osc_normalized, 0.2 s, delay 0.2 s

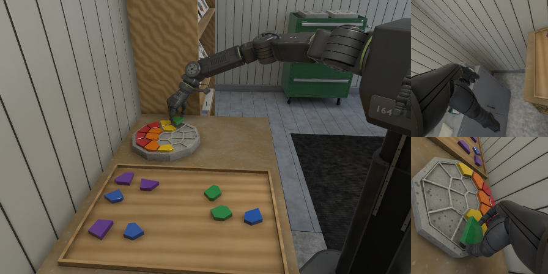R 269 -750 63, 2 -18 -98, 99 12 0, 27, tips 12 11 105, 12 64 105, 6 38 53, -8 34 48, -18 34 44. L 409 43 439, 0 0 -100, -100 0 0, 81, tips 13 10 103, 18 -89 104, 3 -90 105, -11 -90 102, -24 -88 86. Base. Camera 838 131 586, -54 -67 -51, -77 64 -1

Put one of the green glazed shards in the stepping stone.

[0.003, 0.013, -0.023, -0.009, -0.025, -0.019, 0.70, 0.000, 0.000, 0.000, 0.000, 0.000, 0.000, 0.000, 0.000, 0.000, 0.000, 0.000, 0.000, 0.000, 0.000, 0.000, 0.000, 0.000, 0.000, 0.000, 0.000, 0.000, -1.00, 0.000, 0.000, 0.000, 0.000, 0.000, 0.000, 0.000, 0.000, 0.000, 0.000, 0.000, 0.000, 0.000, 0.000, 0.000, 0.000, 0.000, 0.000]
